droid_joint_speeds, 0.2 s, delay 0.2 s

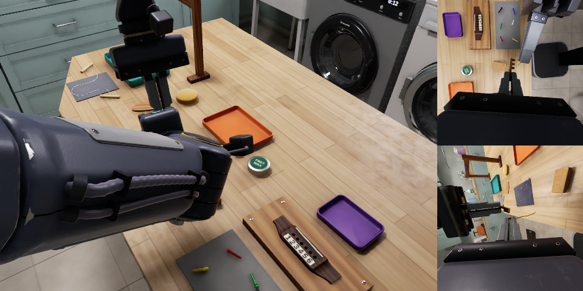R joints -12 36 -5 100 66 42 147, 528 23 222, 24 84 -50, -9 -49 -87, 4. L joints -16 44 -9 66 9 74 88, 566 67 231, -6 -37 -93, -98 17 0, 4. Torso joints 519. Camera 357 -374 584, 44 61 -66, 80 -60 -1

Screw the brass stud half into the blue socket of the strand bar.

[0.00, 0.00, 0.00, 0.00, 0.00, 0.00, 0.00, 1.00, 0.00, 0.00, 0.00, 0.00, 0.00, 0.00, 0.00, 1.00, 0.000]
